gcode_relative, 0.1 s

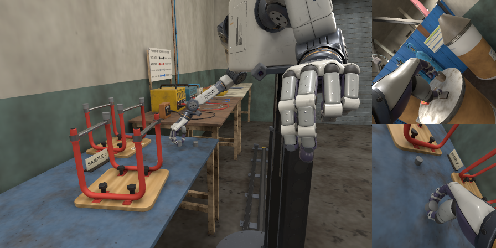R 313 -396 779, -1 0 -100, 95 32 0, 22, tips 15 27 125, 24 64 126, 7 64 125, -10 41 59, -21 40 54. L 287 603 1104, 28 49 -82, -61 -57 -55, 40, tips 15 -19 124, 23 -74 126, 6 -75 125, -10 -40 66, -21 -39 60. Base. Camera 462 830 1201, -15 -96 -25, -98 17 -4

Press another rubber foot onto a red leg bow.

T1 G91 G1 X-0.1 Y0.0 Z1.1 A0.0 B0.0 C0.0 S6.9
T2 G91 G1 X0.0 Y0.0 Z0.0 A0.0 B0.0 C0.0 S40.6
